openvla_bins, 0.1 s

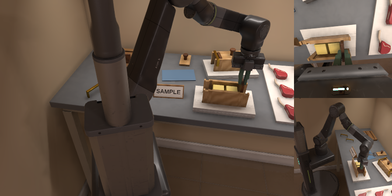R 388 -68 981, 5 78 62, 97 10 -20, 9. Base. Camera 704, -4 -78 -63

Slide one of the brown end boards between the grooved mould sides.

128 130 129 128 128 128 1 128 128 128
